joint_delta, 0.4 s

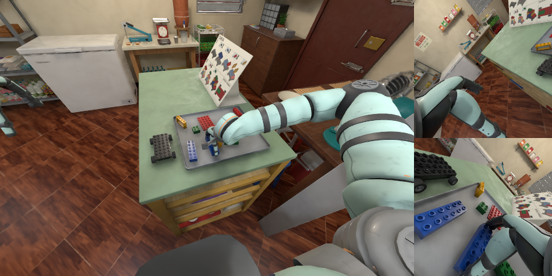R joints 90 65 -93 124 66 -76 114, 486 -164 33, 0 0 -100, 100 2 0, 81, tips 12 -15 102, 18 91 103, 3 91 105. L joints 76 84 -33 118 117 -110 87, 475 279 278, 0 0 -100, -100 0 0, 81, tips 13 10 103, 18 -89 104, 3 -89 105. Torso joints 238. Base. Head -17 41. Camera 143 -24 481, 63 -22 -74, -28 -96 4

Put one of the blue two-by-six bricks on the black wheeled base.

R569395524449607429543498t500512504i500493502m500494501 L499500500500499500499500 B500500500
